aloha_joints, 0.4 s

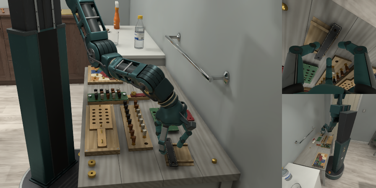R joints 23 33 64 33 -74 123, 581 -150 48, 0 1 -100, -86 -52 0, 58, tips 0 -37 152, 32 19 153, -32 19 153. Torso joints 656. Base. Camera 821 -853 576, -40 81 -43, 89 46 5
[0.402, 0.575, 1.111, 0.578, -1.283, 2.147, 0.39, 0.000, -0.037, 0.152, 0.032, 0.019, 0.153, -0.032, 0.019, 0.153, 0.656, 0.000, 0.000, 0.000]

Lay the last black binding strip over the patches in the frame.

[0.401, 0.571, 1.107, 0.578, -1.271, 2.141, 0.39, 0.000, -0.037, 0.152, 0.032, 0.019, 0.153, -0.032, 0.019, 0.152, 0.656, 0.000, 0.000, -0.001]
